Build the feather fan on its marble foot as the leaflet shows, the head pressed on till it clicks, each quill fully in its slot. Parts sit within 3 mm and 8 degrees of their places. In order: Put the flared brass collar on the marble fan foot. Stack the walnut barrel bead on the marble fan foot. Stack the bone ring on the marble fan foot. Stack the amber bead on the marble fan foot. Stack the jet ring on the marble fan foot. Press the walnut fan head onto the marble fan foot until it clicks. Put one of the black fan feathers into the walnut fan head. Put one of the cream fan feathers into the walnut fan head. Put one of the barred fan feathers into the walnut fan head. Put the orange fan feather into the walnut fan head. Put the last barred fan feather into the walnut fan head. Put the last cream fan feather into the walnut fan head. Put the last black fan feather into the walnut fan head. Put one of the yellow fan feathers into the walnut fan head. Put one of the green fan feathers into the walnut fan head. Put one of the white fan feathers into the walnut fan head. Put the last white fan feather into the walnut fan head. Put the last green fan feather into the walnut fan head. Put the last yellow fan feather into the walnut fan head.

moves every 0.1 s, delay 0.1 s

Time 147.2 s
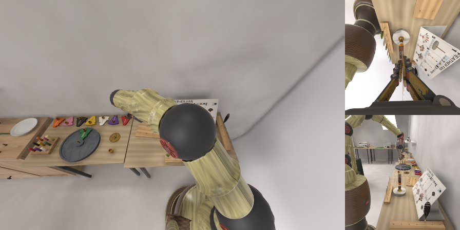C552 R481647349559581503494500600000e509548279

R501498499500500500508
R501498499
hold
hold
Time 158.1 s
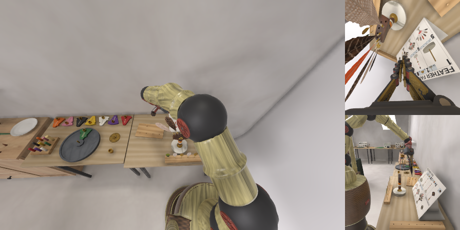C552 R503657374560579512454522586000e512553289

R450494478509512493500
R450494477509511493500
R451495475509511493500
R453496473509511493500
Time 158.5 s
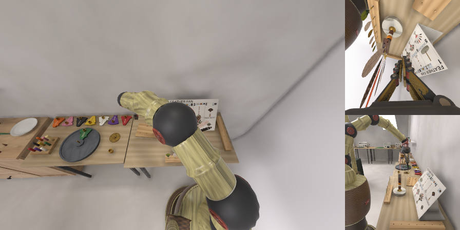C552 R481655365570571511470514594000e498561289

R458497470509511493500
R465499468509512493500
R478502470507511494500
R491504476505509496500
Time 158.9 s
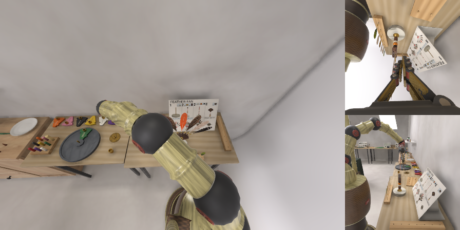C552 R464655353578561508487503599000e486569287

R504506486502506498500
R509505494501503499500
R508503498
hold
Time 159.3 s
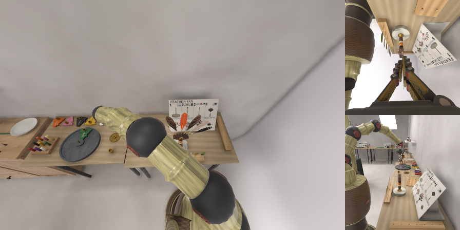C552 R465658348581558505494500600000e485570287

hold
hold
hold
hold
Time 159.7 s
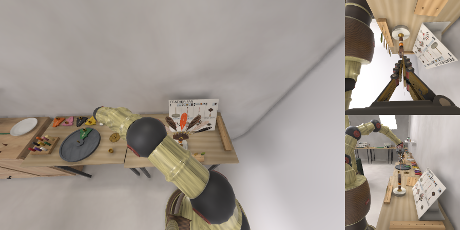C552 R465658348581558505494500600000e485570287

R503498499
hold
hold
hold
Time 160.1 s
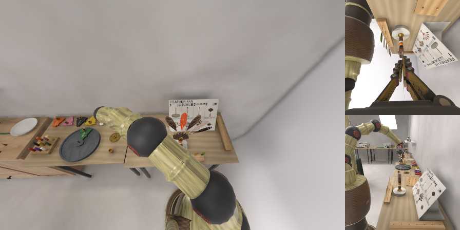C552 R465658348581559505494500600000e485570287

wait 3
R504500499499500500500
R506501500
R507502500
R506501499500501501500
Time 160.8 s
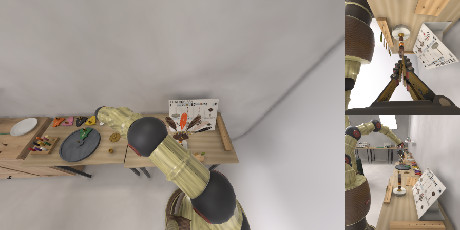C552 R467659349581558504494501600000e486570287

R506502498
R506502499
hold
hold
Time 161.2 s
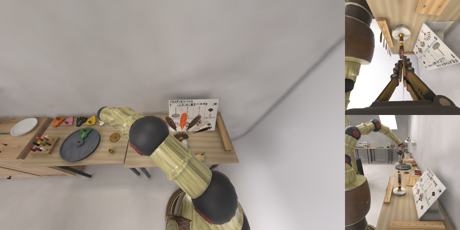C552 R469660349581559503495501600000e486570288

R501498498
hold
hold
hold
R507502499
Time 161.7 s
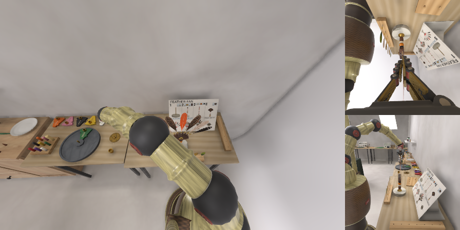C552 R469660348581559503495501600000e487570288

R511506499
R512506499
R509503499
R505501499
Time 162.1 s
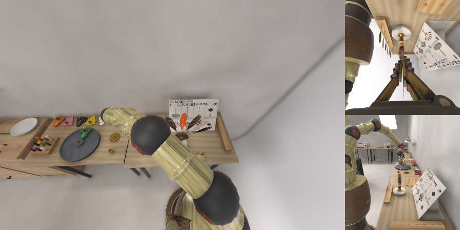C552 R472663349581559503495501600000e488569288

R502500499500500500510
R501499499500500500508
hold
hold
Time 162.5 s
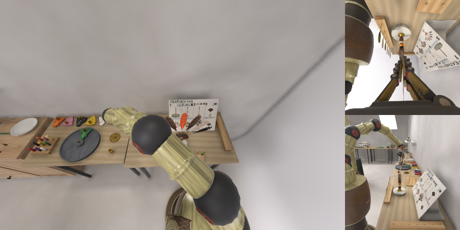C552 R473663349581559503495501600000e488569288

hold
hold
R501498498
hold
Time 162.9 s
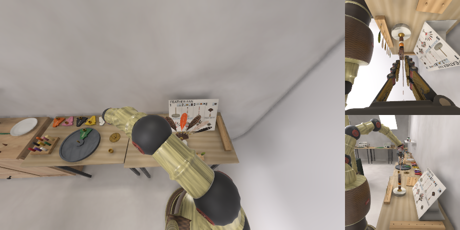C552 R473663349581559503495501600014e488569288

hold
hold
R494493499
R487488498
R480483497
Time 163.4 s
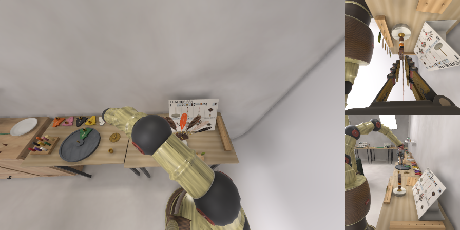C552 R471662349581559503495501600014e487570288

R477481498
R481484501
R487490506
R488496515
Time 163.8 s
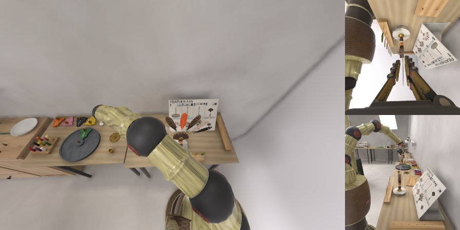C552 R462656349581559503495501600014e484572288

R487497523
R489499522
R494500517
R499499508
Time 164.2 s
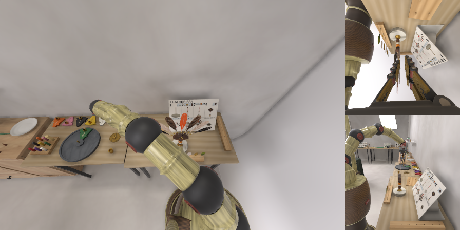C552 R457656358581559503495502600014e480579293

hold
hold
hold
hold
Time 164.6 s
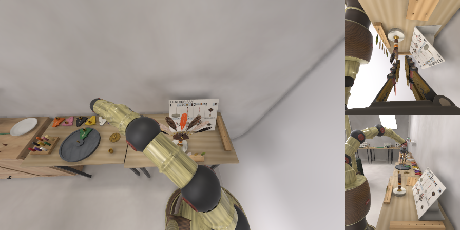C552 R457655359581559503495501600014e479580294

hold
R500499499
hold
hold
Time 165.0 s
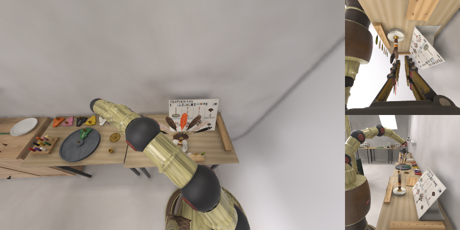C552 R456656359581559503495501600014e479580294

hold
B497500500
B490498500
R501498497 B480496500
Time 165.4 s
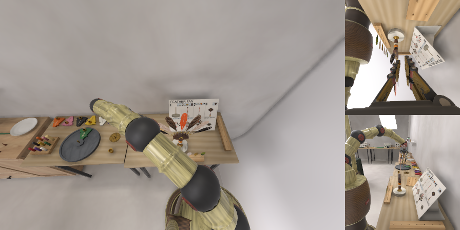C552 R456656359581559503495501600014e479580293

B469493500
B459491501
B450490501
B442489501
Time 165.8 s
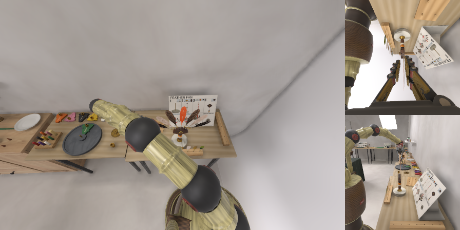C552 R456656358581559503495501600014e479579292

B437487501
B434486501
B432486501
B432486501
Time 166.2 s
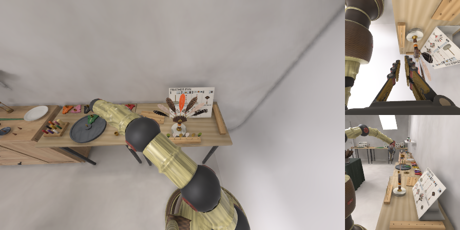C552 R456656359581559503495501600014e479580294

B434486501
B438487500
B444489500
B452490501
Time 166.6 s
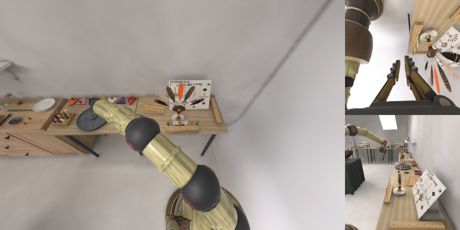C552 R456656360581559503495501600014e479580295

B461492501
B471494500
B482496500
hold
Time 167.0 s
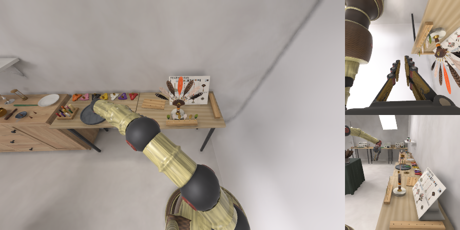C552 R456656361581559503495501600014e479581296

hold
hold
hold
hold
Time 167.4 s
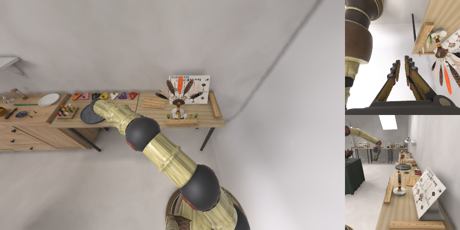C552 R457656359581559503495501600014e479580294

hold
hold
hold
hold
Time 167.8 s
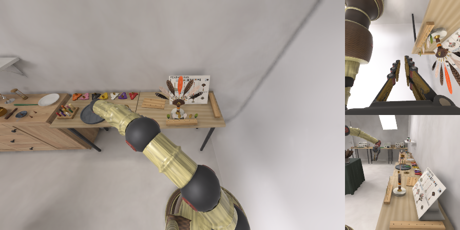C552 R456656359581559503495501600014e479580294

hold
R502499498500500501503
R504501499498501504500
R508505502496502508500
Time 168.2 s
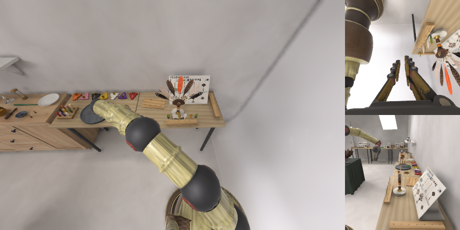C552 R457656359579561502496502600014e480579294

R511509505493502513500
R514511506492502516503
R515512506491502518500
R514513506492501519500
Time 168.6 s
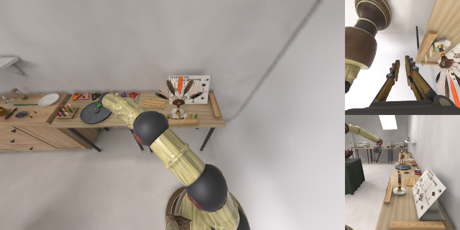C552 R462662362565576492497513599017e489574297

R514513507494499519500
R514514507495498519500
R515514507497496520500
R515514508499494520500
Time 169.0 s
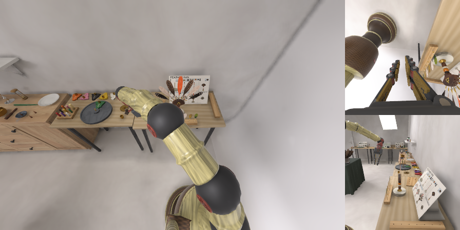C552 R467669366543590487489519598017e500566298

R516513507501492519500
R516514507503491518500
R515513508505490517500
R516513509506489516500
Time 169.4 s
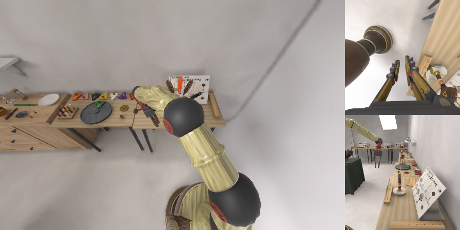C552 R473676369519598494473511596017e512559295

R516513509508488514500
R516514509510488512500
R515514508511487511500
R516513508512486510500
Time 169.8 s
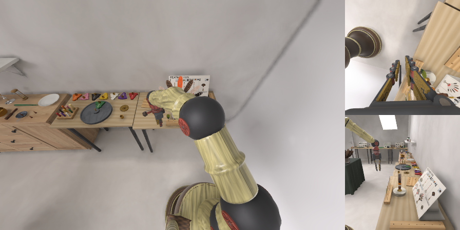C552 R479682374500600508456493589017e521555290

R515513508513486508500
R515512508514487506500
R515512508514487504500
R515512508515487502500
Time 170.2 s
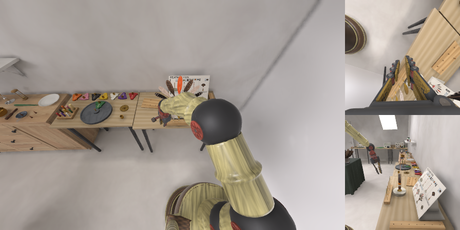C552 R485688378488596526441472575017e527554287

R515513508516487501500
R515512507516487500500
R515512507516488499500
R514512507516488497500
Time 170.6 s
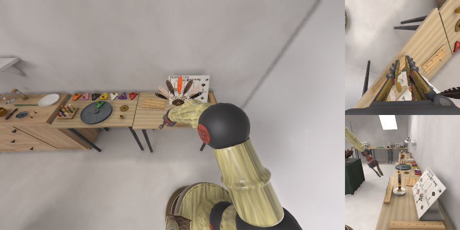C552 R491694382481588544428457555017e531556285

R515512508517489496500
R515511508517490495500
R515511507517490494500
R515511507517491493500
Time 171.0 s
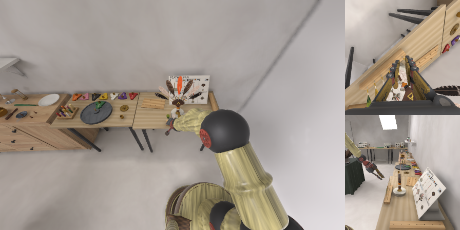C552 R496699386479577561418452532017e532561286

R514512507517492492500
R514511507517493491500
R514512507516494490500
R514511507516494490500
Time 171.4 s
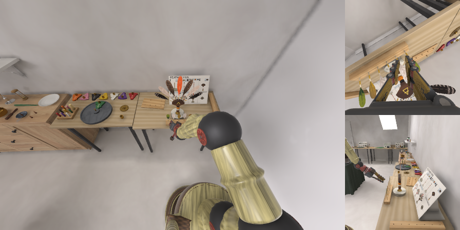C552 R502705389481563575410458512017e532568290

R513511507517495489500
R513511507517496489500
R513512506516498488500
R513511507516499488500
